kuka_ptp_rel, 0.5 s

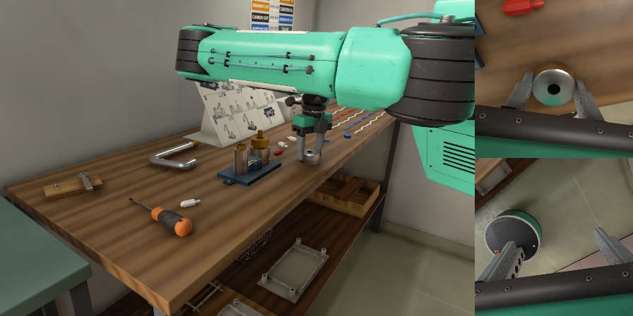R joints 1 114 14 103 117 -98 18, 442 -520 326, 0 0 -100, 0 -100 0, 110. L joints 92 27 -104 112 -94 77 -96, 492 56 23, 1 -1 -100, -1 -100 1, 57. Torso joints 595. Base. Camera -168 676 351, 81 -46 -36, -49 -87 1

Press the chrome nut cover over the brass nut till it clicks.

R: PTP_REL {A1 0.09, A2 -0.05, A3 -0.04, A4 0.04, A5 -0.03, A6 -0.03, A7 0.02}
L: PTP_REL {A1 2.19, A2 0.35, A3 1.76, A4 0.79, A5 2.66, A6 2.18, A7 0.34}
L: GRIP(46.5)
